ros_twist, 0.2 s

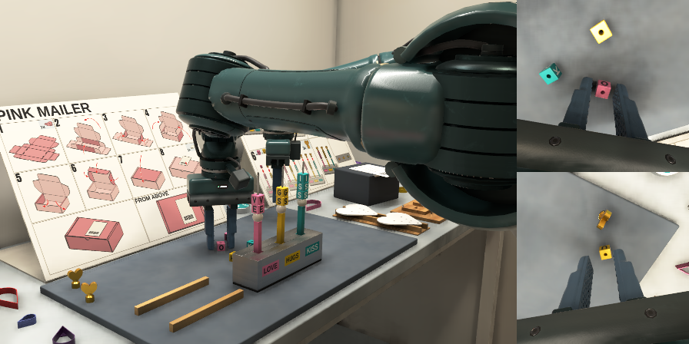R 600 -210 65, 0 0 -100, 60 -80 0, 25. L 563 0 28, 0 0 -100, 60 80 0, 25. Base. Camera -101 686 370, 63 -75 -22, -76 -65 1

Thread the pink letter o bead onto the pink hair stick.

right_twist: {linear: {x: 0.000, y: 0.000, z: 0.000}, angular: {x: 0.00, y: 0.00, z: 0.00}}
right_gripper: {position: 0.025}
left_twist: {linear: {x: -0.001, y: 0.000, z: -0.019}, angular: {x: 0.00, y: 0.00, z: 0.00}}
left_gripper: {position: 0.025}
cmd_vel: {linear: {x: 0.000, y: 0.000}, angular: {z: 0.00}}
